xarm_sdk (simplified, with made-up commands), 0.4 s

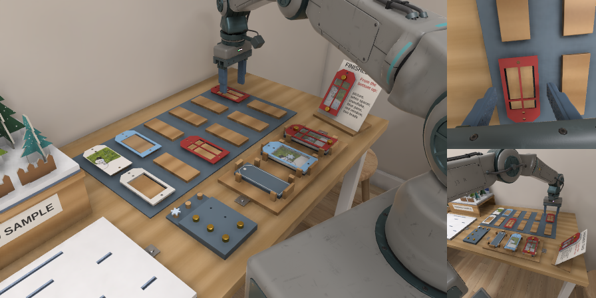R 763 -120 42, -1 0 -100, -34 94 0, 68. Base. Camera -57 378 496, 71 -40 -58, -49 -87 1
arm.set_servo_cartesian([763.4, -119.6, 42.2, -180.0, -0.3, -160.4])
arm.set_gripper_position(529)
base.move(0.0, 0.0, 0.0)

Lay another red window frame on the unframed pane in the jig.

arm.set_servo_cartesian([765.0, -120.2, 39.2, -179.8, 0.0, -160.4])
base.move(-0.2, 0.0, 0.0)
